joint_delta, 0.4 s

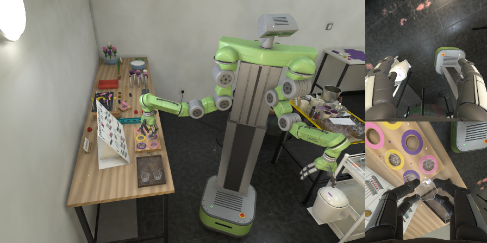R joints 66 -6 63 52 55 -141 -94, 264 -604 146, 1 0 -100, 12 99 0, 25, tips 19 -19 147, 18 22 147, -18 22 147, -18 -22 146. L joints 36 -42 92 63 61 -150 115, 353 394 188, 0 0 -100, 0 -100 0, 126, tips 18 74 147, 18 -74 147, -18 -74 147, -18 74 147. Torso joints 820. Base. Camera 1355 -56 1122, -78 -23 -58, -31 95 4

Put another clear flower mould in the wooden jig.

R612489480512477531481485t500503500i500497499m500496499r500502499 B500500500
